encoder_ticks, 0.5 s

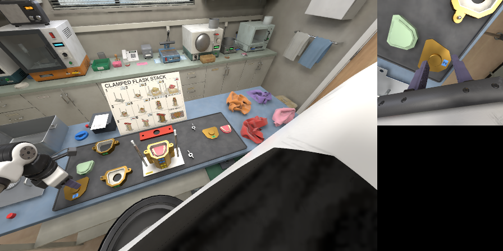R joints -88 91 90 111 88 90 39, 630 252 83, -1 -1 -100, -88 -47 1, 47. Torso joints 670. Base. Camera 235 -44 610, 55 -37 -75, -56 -83 0
1043,3084,3071,3309,3053,3071,2494,47,670,0,0,2048

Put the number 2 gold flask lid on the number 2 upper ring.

1040,3063,3101,3269,3082,3048,2531,47,670,0,0,2048
